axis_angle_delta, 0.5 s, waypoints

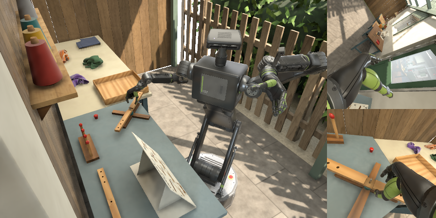R 166 -593 106, 28 5 -96, 27 -96 3, 28, tips 15 17 124, 15 76 125, 6 43 74, -10 40 63, -22 40 58. L 485 333 649, 97 -26 -2, -24 -91 32, 96, tips 15 12 123, 21 -106 124, 4 -106 125, -13 -107 122, -28 -104 102. Base. Camera 1276 405 1151, -67 -43 -60, -53 85 -2

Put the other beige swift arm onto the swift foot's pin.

right position: -0.2 0.0 5.1; rotation: -0.11 0.04 0.99 0.2; gripper: 2.8; thumb: 0.0 0.0 0.0; index: 0.0 0.0 0.0; middle: 0.0 0.0 0.0; ring: 0.0 0.0 0.3; little: 0.1 -0.1 0.2
left position: 0.0 0.0 0.0
base: 0.0 0.0 0.0
